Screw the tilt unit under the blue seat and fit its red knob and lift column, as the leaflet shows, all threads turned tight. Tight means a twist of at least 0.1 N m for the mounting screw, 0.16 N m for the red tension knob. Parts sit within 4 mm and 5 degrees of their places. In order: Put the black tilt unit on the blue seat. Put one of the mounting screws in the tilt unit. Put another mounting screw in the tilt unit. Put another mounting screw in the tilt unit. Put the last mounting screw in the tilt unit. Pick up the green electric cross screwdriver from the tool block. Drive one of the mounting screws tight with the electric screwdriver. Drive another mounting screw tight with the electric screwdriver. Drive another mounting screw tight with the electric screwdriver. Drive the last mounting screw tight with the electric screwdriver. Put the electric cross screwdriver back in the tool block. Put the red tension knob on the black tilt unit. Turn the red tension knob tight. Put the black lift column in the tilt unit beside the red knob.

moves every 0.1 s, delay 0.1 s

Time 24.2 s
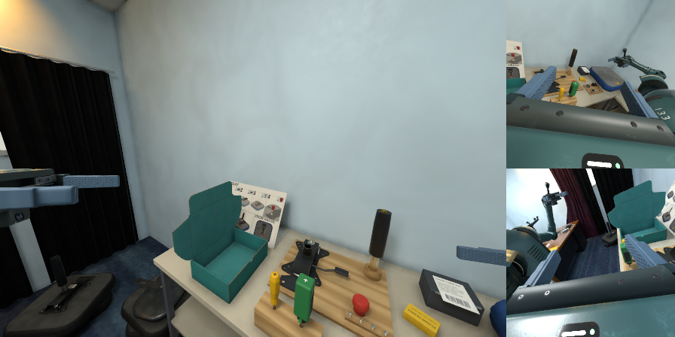C513 R582547297407506536536519591110e627544206 L444521310594507533533484407110e378582257 E495513

B522495516
L500499498 B512497509
hold
B500500500
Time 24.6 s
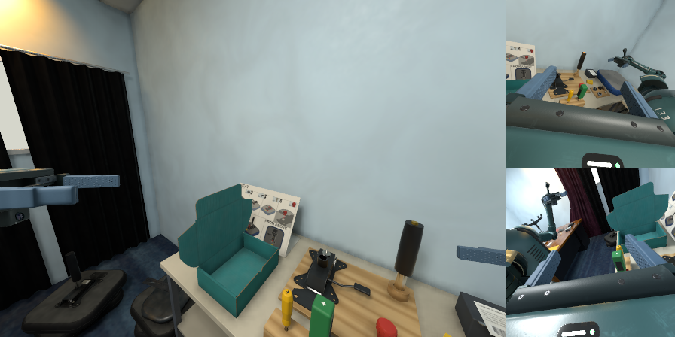C513 R582547297407506536536519591110e627544202 L444521310594507533533484407110e378582256 E495513

B501500500
B503500502
B504499503
B505499503
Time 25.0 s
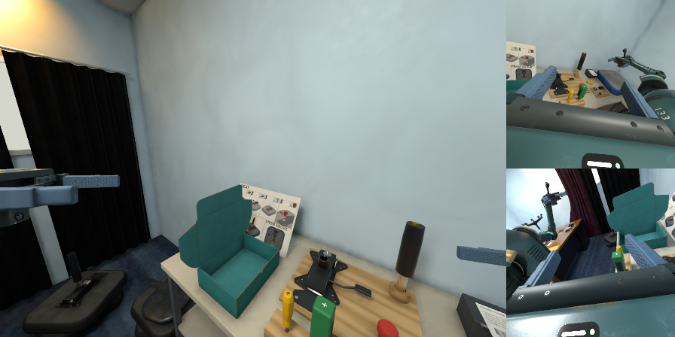C513 R582547297407506536536519591110e627544203 L444521310594507533533485407110e378582257 E495513

B506499504
B506499504
B507498505
B507498505
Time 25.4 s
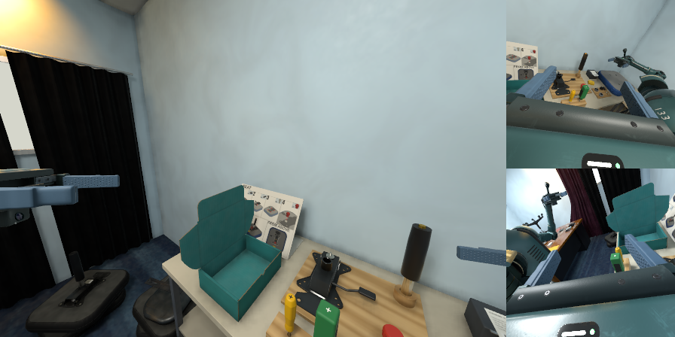C513 R582547297407506536536519591110e627544202 L444521310594507533533484407110e378582256 E495513

B508498506
B509498506
B509498507
B509498507
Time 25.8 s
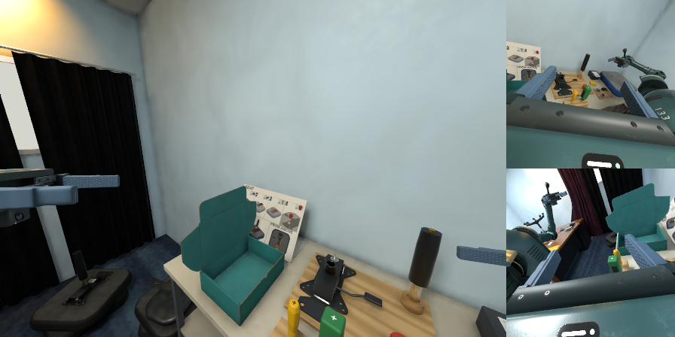C513 R582547297407506536536519591110e627544203 L444521310594507533533484407110e378582257 E495513

B510498507
B510498507
B510498508
B510498508
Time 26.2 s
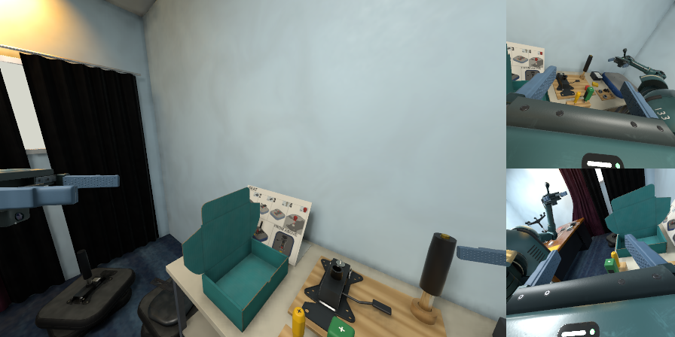C513 R582547297407506536536519591110e627544203 L444521310594507533533484407110e378582257 E495513

B511498507
B511497507
B510497508
B510498508
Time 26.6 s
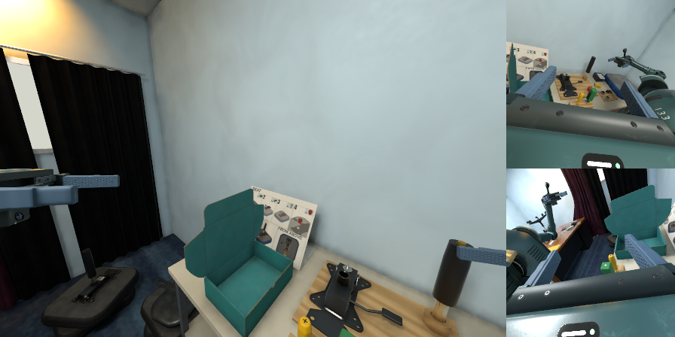C513 R582547297407506536536519591110e627544203 L444521310594507533533484407110e378582256 E495513

B510498507
B509498506
B509498506
B509498506
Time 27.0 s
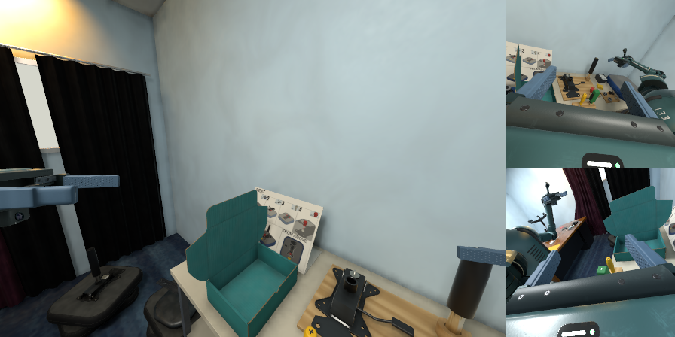C513 R582547297407506536536519591110e627544203 L444521310594507533533484407110e378582257 E495513

B508498506
B507499506
B506499505
B506499504
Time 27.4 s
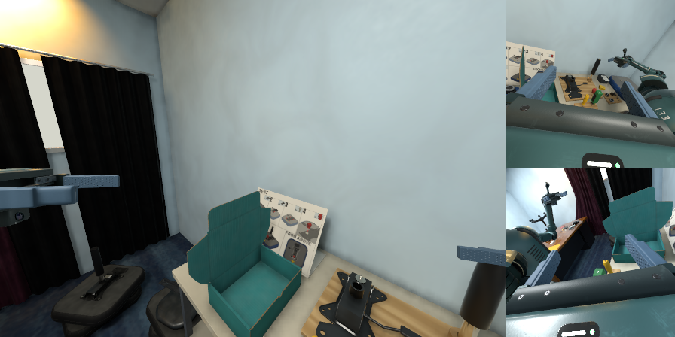C513 R582547297407506536536519591110e627544202 L444521310594507533533484407110e378582256 E495513

B505499504
B504499503
B503499502
B503499502
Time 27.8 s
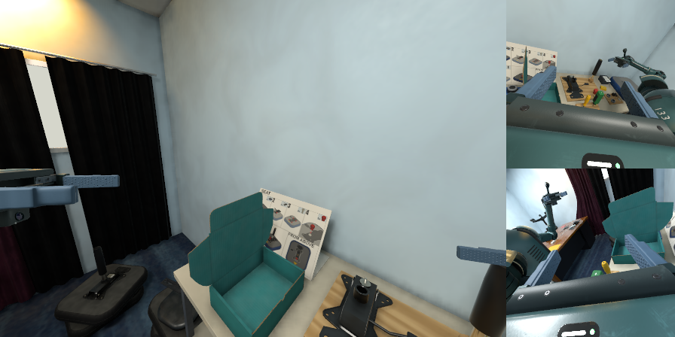C513 R582547297407506536536519591110e627544202 L444521310594507533533484407110e378582256 E495513

hold
hold
hold
hold
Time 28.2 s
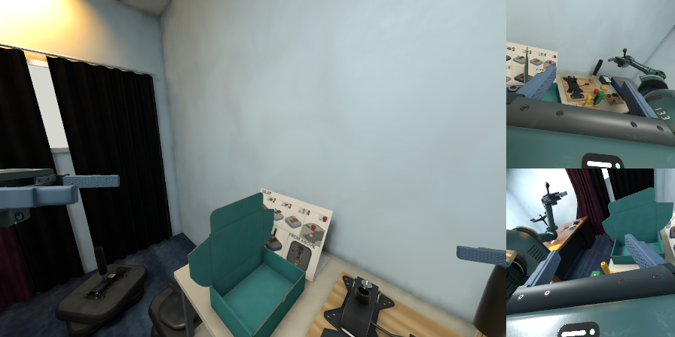C513 R582547297407506536536519591110e627544203 L444521310594507533533484407110e378582256 E495513

hold
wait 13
R500500500500500500486
hold
hold
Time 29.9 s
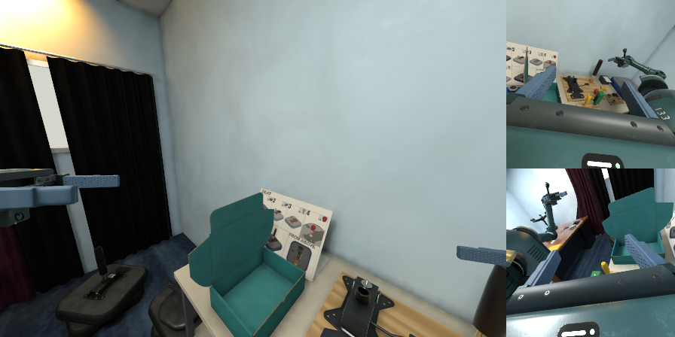C513 R582547297407506536536519591108e627544203 L444521310594507533533484407110e378582257 E495513

hold
hold
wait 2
R500503502501499498500
R501508504501498495500
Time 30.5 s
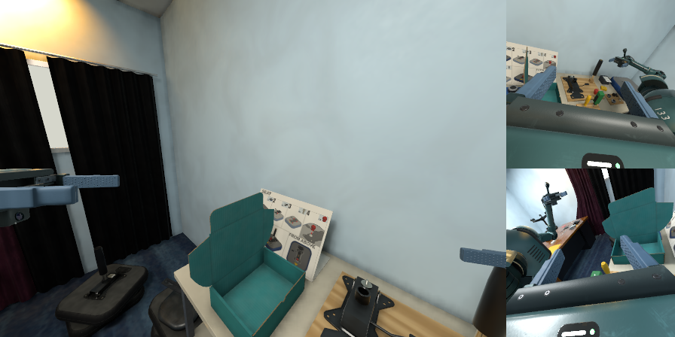C513 R582547297407506536536518591096e627544203 L444521310594507533533484407110e378582257 E495513

R501513508502497492500
R502519512504495489500
R503526515505493485500
R504532519506492482500e510504529
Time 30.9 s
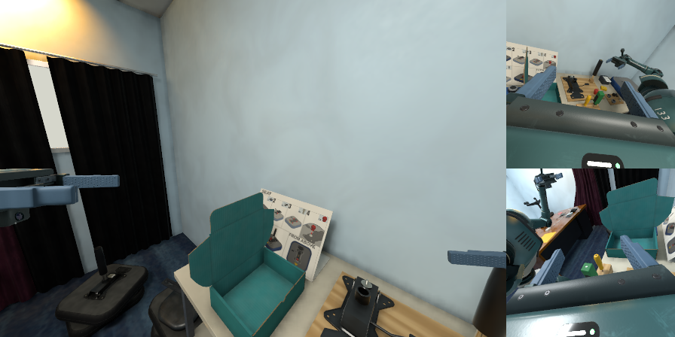C513 R583554302407518531533509594096e629544208 L444521310594507533533484407110e378582257 E495513

R505536523507491480500e510507535
R507540527508489478500e509507540
R509544530508487476500e508509545
R510546533508486475500
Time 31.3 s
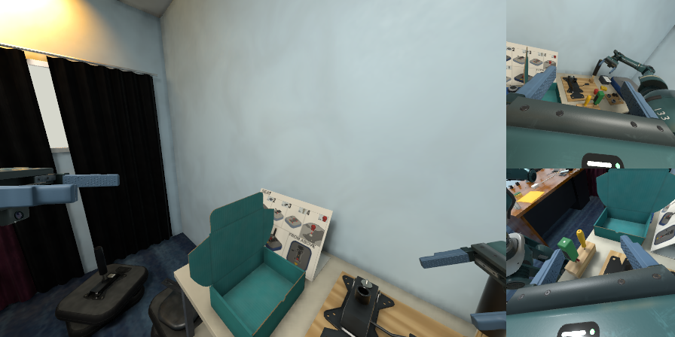C513 R585570312413544520518490598096e633546223 L444521310594507533534484407110e378581257 E495513

R510547535509484474500
R511549537508483473500
R511547540508483474500
R510545540507483475500
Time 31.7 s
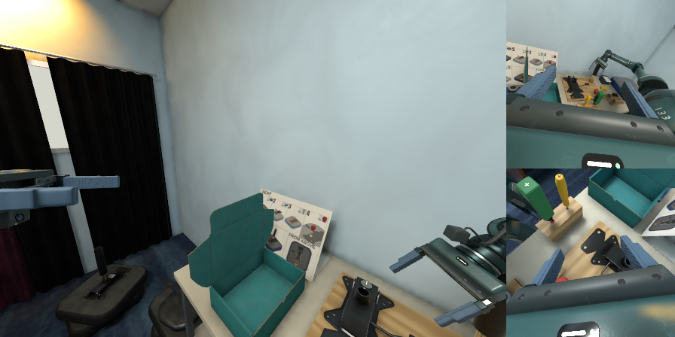C513 R590591328432573508487477596096e634551246 L444522310594507533534484407110e378582256 E495513

R508542539506483475500e484517550
R506539537506484476500e482518546
R504535535505485478500e480516541
R502530533504485479500e478514538
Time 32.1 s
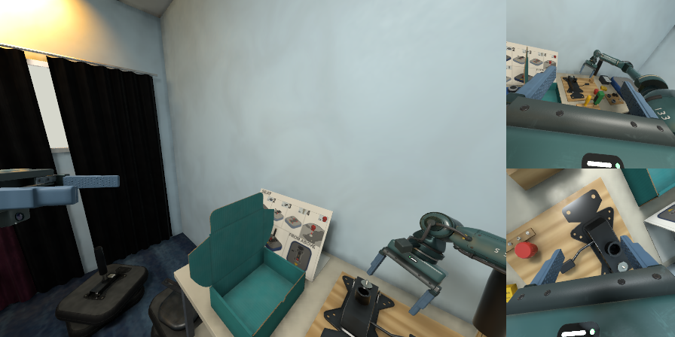C513 R593609345461592502455479587096e628558267 L444521310594507533534484407110e378582256 E495513

R500526528502486481500e477514533
R499523524502488483500e478513529
R498519521502490486500e480511523
R498514517501492488500e482510519
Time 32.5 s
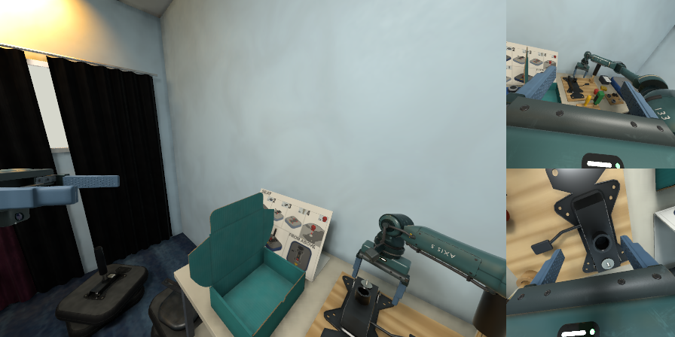C513 R593620358487599500435491575096e618564283 L444521310594507533534484407110e378582256 E495513

R498510512500494491500e486507513
R498507508500495494500e490505509
R498504505501497496500
hold
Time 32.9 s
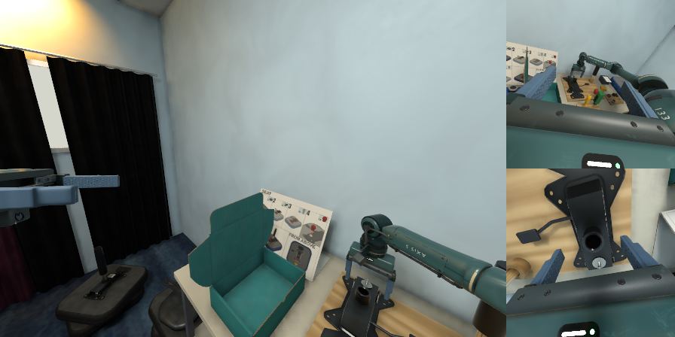C513 R592624363499600500428500569096e611567289 L444521310594507533533484407110e378582256 E495513

hold
hold
R500505501
R499511502
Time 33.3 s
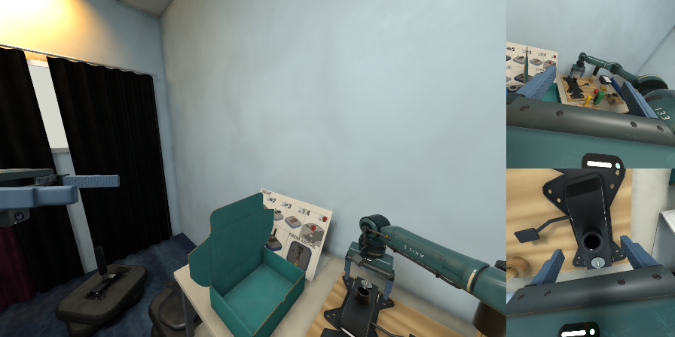C513 R592624363500600500428500569096e611568290 L444521310594507533533484407110e378582257 E495513

R499519502499501500500
R499525502
R499528501
R500527500
